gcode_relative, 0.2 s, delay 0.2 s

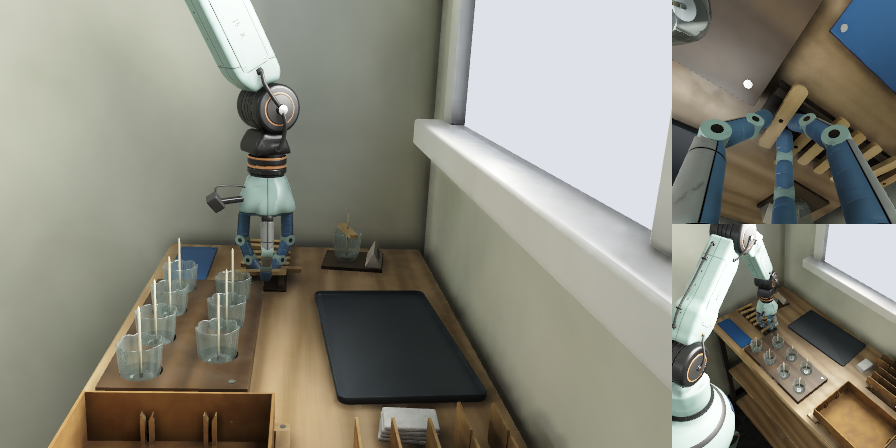R 435 211 32, 0 0 -100, -8 100 0, 15, tips 0 -22 148, 10 7 149, -10 7 149. Base. Camera 475 -847 390, 6 96 -26, 100 -6 4

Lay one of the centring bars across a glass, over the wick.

G91 G1 X-7.5 Y-21.4 Z32.0 A0.0 B0.0 C0.0 S12.6
M100 (middle) -0.2 1.2 -0.7
